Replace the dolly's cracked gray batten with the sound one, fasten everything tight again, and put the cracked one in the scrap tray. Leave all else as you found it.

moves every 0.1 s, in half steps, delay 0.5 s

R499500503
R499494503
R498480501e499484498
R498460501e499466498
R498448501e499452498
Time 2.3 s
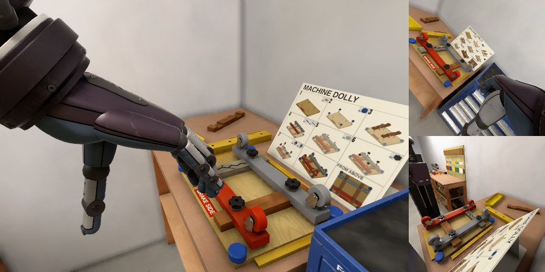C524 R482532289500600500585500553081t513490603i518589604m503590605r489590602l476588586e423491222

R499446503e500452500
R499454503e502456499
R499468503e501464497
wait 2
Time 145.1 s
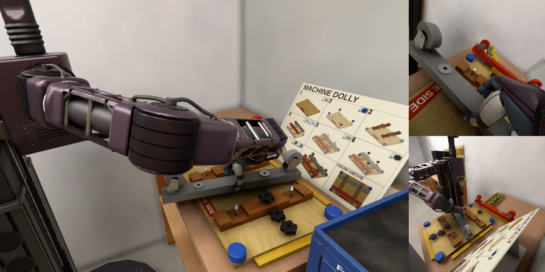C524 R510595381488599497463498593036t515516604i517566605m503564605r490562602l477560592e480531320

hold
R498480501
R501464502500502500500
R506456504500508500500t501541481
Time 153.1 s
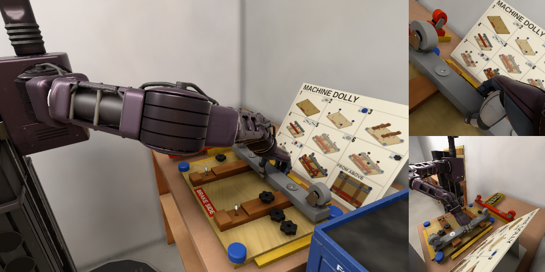C524 R538596392494599511588500548036t512515605i518565605m504563605r490562603l477560592e484527325

R498500501t501524494i499488498m500492498r500496499l500499500
R498498501t500501500i500500501m500499500r500500501l500501500
R498496501t500498500i500502500m500502500r500502500l500502500
R498492501t500497500i500504500m500504500r500504500l500504500
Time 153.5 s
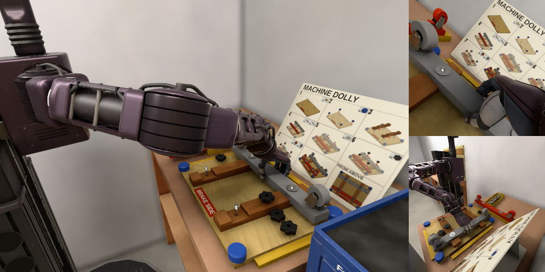C524 R538597392494599511588500548036t513515604i518565605m504563605r490562603l477560592e484527325

R496476501t500489499i500510500m500510500r500510499l500512500e498484494
R496454501t500484499i500515500m500514500r500514499l500516499
R498424501t500490499i500508499m500508499r500510499
R497404503t500497500i500500499r500505500
R494402511500496500500t500502501
R487422520500490500500
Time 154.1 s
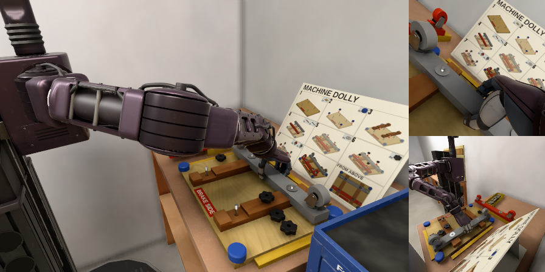C524 R538596392494599511588500548042t513512605i518568606m503566606r490564603l477562592e484527325

R480448532500478500500t500502500
R474472543500466500500
R469488551500458500500
R467496558500456500500e516494528
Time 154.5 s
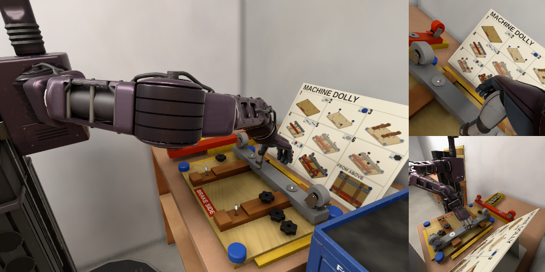C524 R538584392494599511588500548065t513500604i518578605m503577605r490577602l477578591e482522322

R465500559500456500500e518492534
R464500560502456499500e519498536
R464500560502456499500
R464498560502456499500
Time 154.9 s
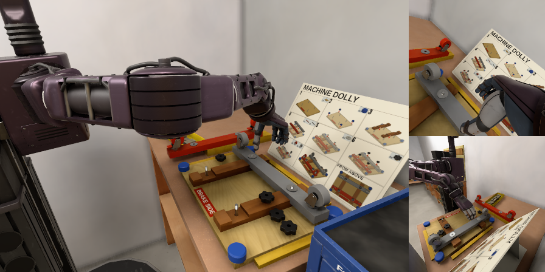C524 R534573397493599510581500559062t513502604i518577605m503577605r490577602l477578591e483519323

R465498559500456500500
R464498560500454500500
R464500560500456500500
R464500560502456499500
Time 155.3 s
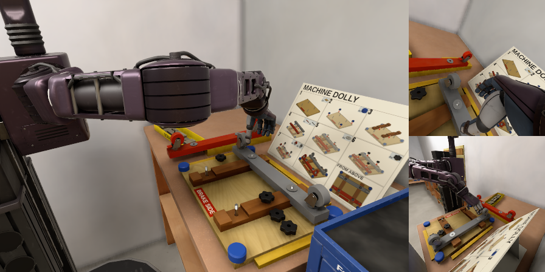C524 R529573406490599508564500577062t513502604i518577605m503577605r490577602l477578591e486518329

R464500560502456499500
R463498558502456499500
R464498560500456500500e514508561
R464498560500456500500e511508566
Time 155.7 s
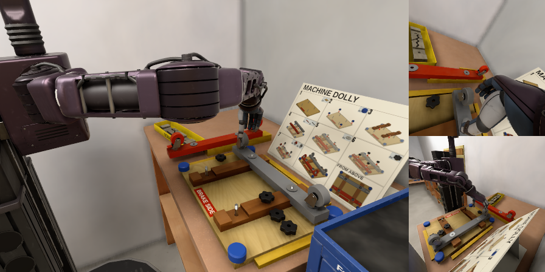C524 R522573419488599505535500593062t513502604i518577605m503577605r490577602l477578591e489520336

R464498560500456500500e508506570
R463500558502456499500
R463500558502456499500
R464502555502456499500
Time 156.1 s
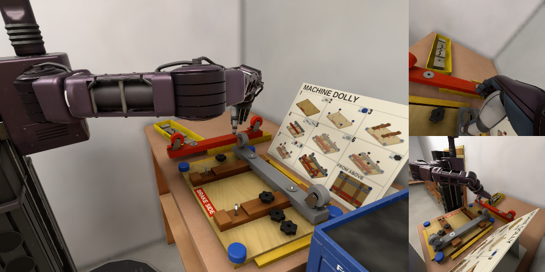C524 R516573430488599502507499600062t513502604i518577605m503577605r490577602l477578591e492523347

R468510549499460498500
R475522540499466498500
R483550526500480500500
R488574518
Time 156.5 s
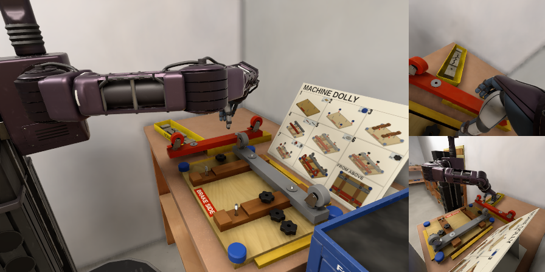C524 R509573441487599499478498598062t513502604i518577605m503577605r490577602l477578591e494524360

R492576507e494540517
R495558504e495526509
R498530501
R498514501
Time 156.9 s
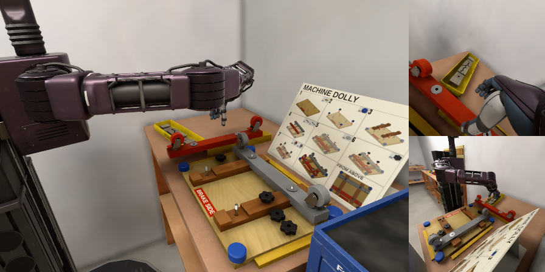C524 R504575450489599496453498588062t513502604i518577605m503577605r490577602l477578591e493527373

hold
hold
hold
R497514497499500498500
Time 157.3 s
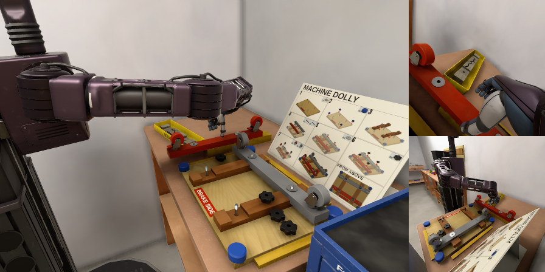C524 R503587452488599496450498586062t513502604i518577605m503577605r490577602l477578591e492534378

R498532494
R499544496
R499540498
R498524501
R498510501
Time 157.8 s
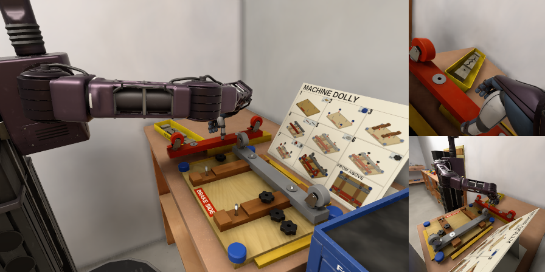C524 R503589452488599496450498587062t513502604i518577605m503577605r490577602l477578591e492535378

hold
hold
hold
Rt500506500i500494500m500495500r500496500l500497501
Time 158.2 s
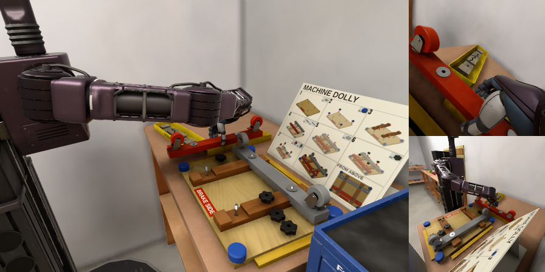C524 R503596452489599495450498587062t513502604i518577605m503577605r490577602l477578591e491539378

hold
Rt500506500i500494500m500495500r500496500l500493501
Rt500505500i500494500m500495500r500495500l500494500
Rt500505500i500495500m500495500r500495500l500495500
Rt500505500i500498500m500495500r500495500l500495500
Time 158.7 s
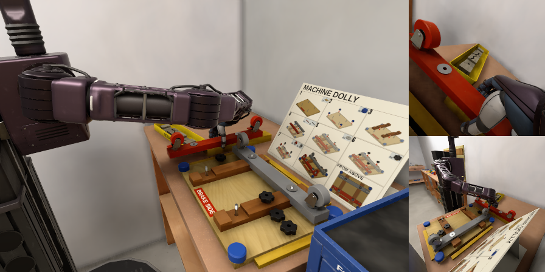C524 R503598452489599495450498587062t513502604i518577605m503577605r490577602l477578591e491540378

Rt500504500i500501500m500496500r500495500l500495500
Rt500504500m500496500r500495500l500495500
Rt500504500m500501500r500495500l499495500
Rt500499500i500499500m500500501l499499500
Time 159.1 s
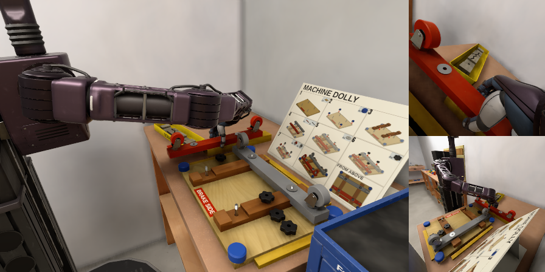C524 R503598452489599495450498587047t513510604i518569605m503570605r490571602l477570592e491540378

Rt501515497i500491499m500495499
Rt503531490i500482497m500490498r500495499
Rt504541482i499477495m500487496r500493498
hold
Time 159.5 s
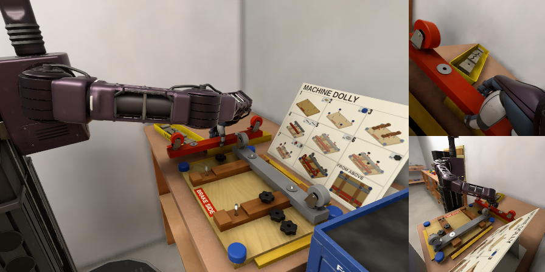C524 R503598452489599495450498587041t513514604i518569605m503566605r490565602l477564592e491540378

R498496501t504540482i500475494m500485496l500498500
R498494501i500475494
R498488501m501485496
R498482501m501486496
R496474501
R496470501
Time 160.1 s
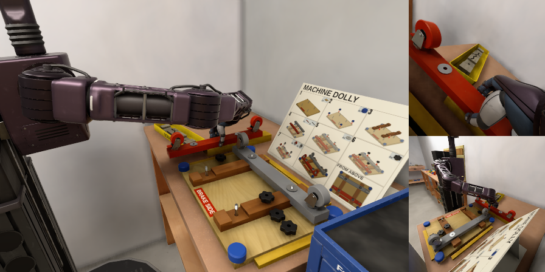C524 R503598452489599496450498587036t513518604i517567605m503566605r489564602l476564592e491540378

R496466501
R498468501
R497476499
R497486499t502541481
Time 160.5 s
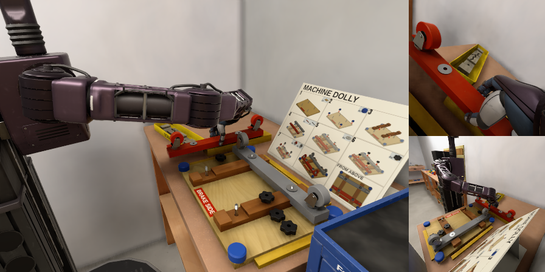C524 R503596452489599495450498587036t514517604i517567605m503565605r489563602l477562592e491539378

hold
hold
R498478501e503486501
R498456501e504470494
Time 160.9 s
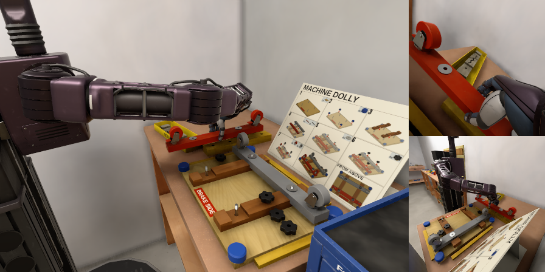C524 R503591452489599495450498587036t514517604i517567605m503565605r489563602l477562592e492537377

R499424496e508456488
R497410493500502500500e507452480
R498418484500510500500e506456467
R499442477500520500500e507464454
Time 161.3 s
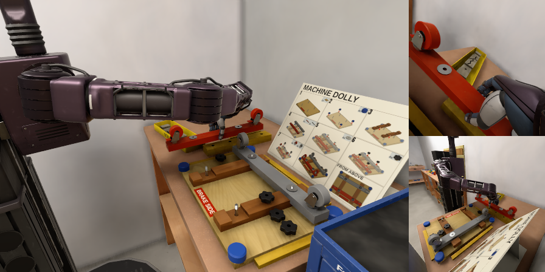C524 R503590452489599495450498587036t513517604i517567605m503565605r489563602l477562592e492536377

R502466471500532500500
R502482471500538500500
R502486471501542502500
R500490468501542502500
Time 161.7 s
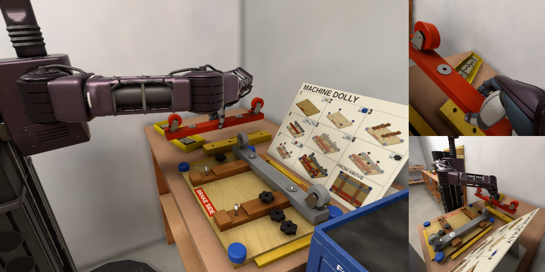C524 R503579451489599496450498587036t513517604i517567605m503565605r489563602l477562592e493529375

R501494465501542502500
R502494462500542500500
R502496462500542500500
R502496462498542501500e490472448
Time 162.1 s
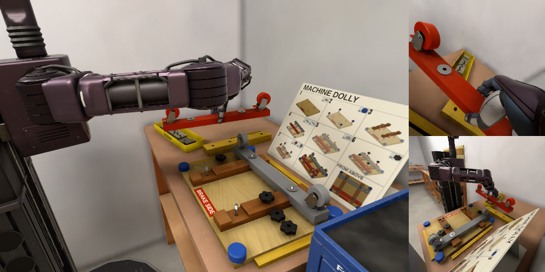C524 R504571445488599498470498595036t513517604i517567605m503565605r489563602l477562592e494524365

R502496462498544501500
R500496463500544500500
R500498461500544500500
R502496461500542500500
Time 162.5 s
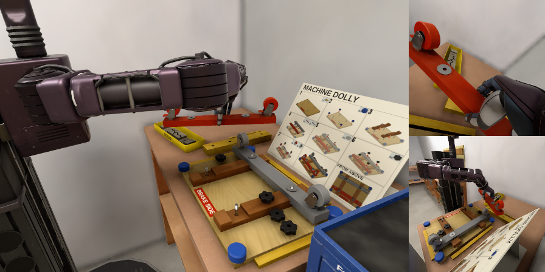C524 R504571440487599501494498600036t513517604i517567605m503565605r489563602l477562592e493521353

R502496462500542500500
R502496462501544502500
R500496463499544503500
R500496463498542501500
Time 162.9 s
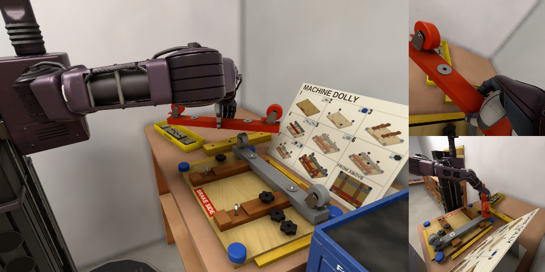C524 R505571432488599505525498597036t513517604i517567605m503565605r489563602l477562592e491516344

R501496465500540500500t502541481r501494499
R501496465500538500500e489500477
R500496472500532500500e491498482
R499496481498522501500l500497500e494494491
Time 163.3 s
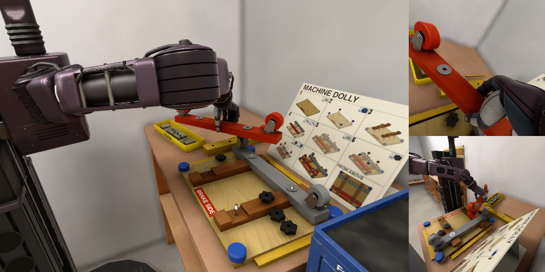C524 R506571424489599508551498586036t513517604i517567605m503565605r489563602l477562592e489515336

hold
R497496499500504500500
hold
Rl500499500
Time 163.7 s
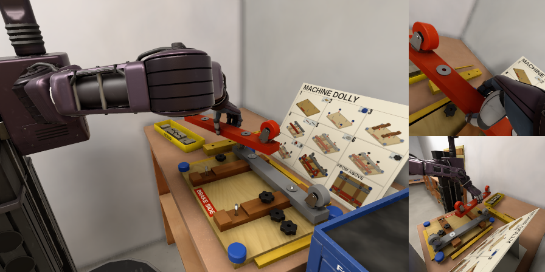C524 R507571417491599511571499570036t512517604i517567605m503565605r490564602l476562592e486515331

hold
B497497495
B486490482
B473480466
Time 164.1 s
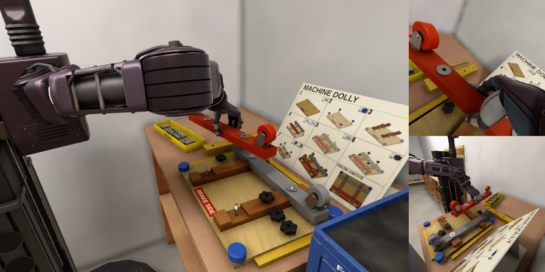C524 R507571416492599511576499564036t512517604i517567605m503565605r490563602l476561592e486515330

B463474454
B462473452
B469478460
B484487478
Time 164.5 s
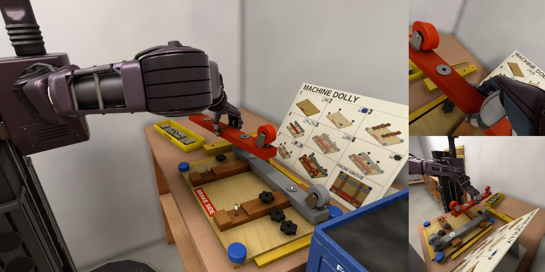C524 R507571415492599511577499564036t512517604i517567605m503565605r490564602l476562592e486515329

hold
hold
hold
hold
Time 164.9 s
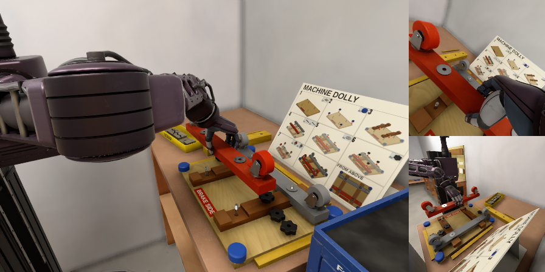C524 R502570385493599512584499555036t512517604i517567605m503565605r490563602l476562592e471515302

hold
hold
hold
R498512501498504501500
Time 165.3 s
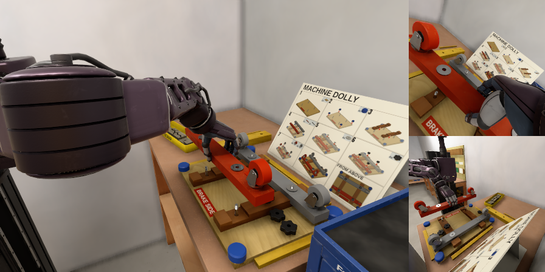C524 R500571378494599512585499552036t512517604i517567605m503565605r490563602l476562592e466515295

R497528497499506503500
R496556495
R497572499
R498570501
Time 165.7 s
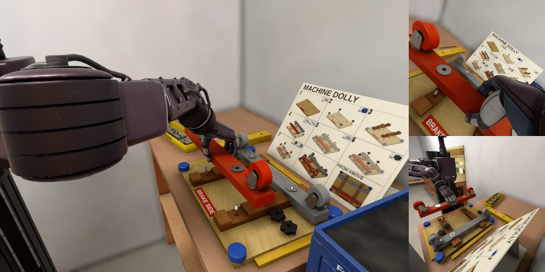C524 R500571377494599512586499552036t512517604i517566605m503565605r490563602l476562592e466515295

R496552501
R496526501
hold
hold
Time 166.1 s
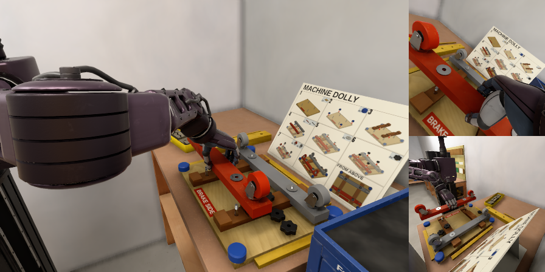C524 R500576376493599512587500549036t512517604i517566605m503565605r490564602l476562592e466517295

hold
hold
hold
hold
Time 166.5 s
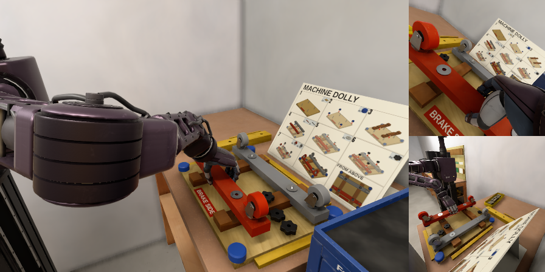C524 R500588376492599512587501550036t512517604i517566605m503565605r490563602l476562592e467523296

R499498503
R498500505
R498504505
R497504503
R499506503
R498506501
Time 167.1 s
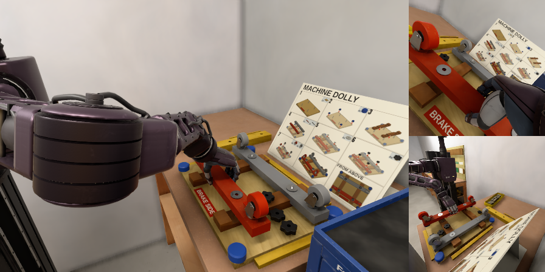C524 R500588376493599512587500550036t512517604i517566605m503565605r490564602l476562592e468523297

R498506501
R496506501
hold
hold
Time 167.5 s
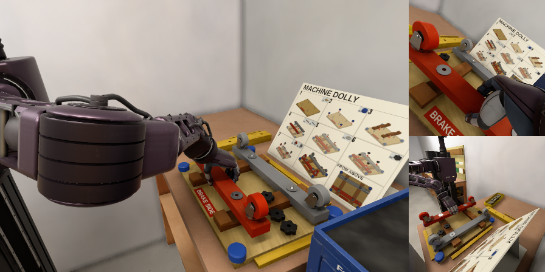C524 R500589377493599512587500550036t512517604i517566605m503565605r490564602l476562592e468524297

R498496501
hold
hold
R500500500499502498500
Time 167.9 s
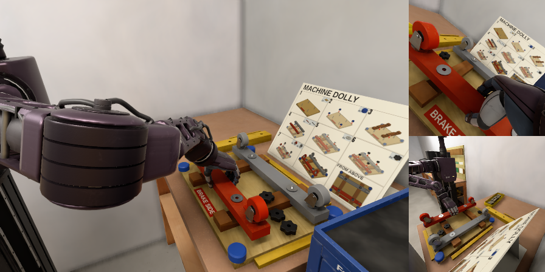C524 R500591377493599512587500550036t512517604i517566605m503565605r490564602l476562592e468525298

R501502502
R500504500499502498500e502500506
R497502499e501496502
R496500500
R494500500
R494500502
R497502503
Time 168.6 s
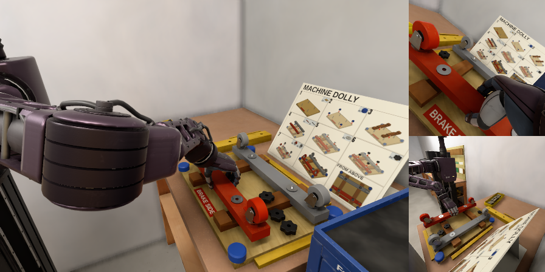C524 R500591377493599512587500549036t512517604i517566605m503565605r490564602l476562592e468525298

R500504504
R501502504
R497500503
R495500504
